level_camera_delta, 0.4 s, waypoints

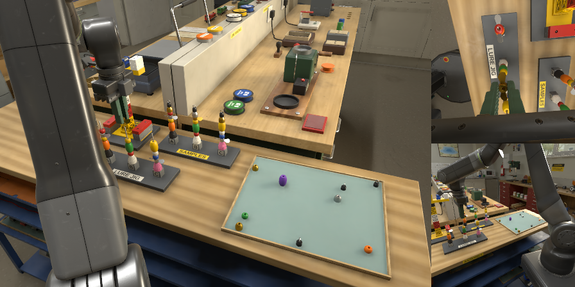R -269 427 742, 0 100 0, 40 0 92, 13. Base. Camera 624, -2 58 82, 100 3 0

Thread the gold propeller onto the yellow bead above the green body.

R501505500500500500496 B500500500
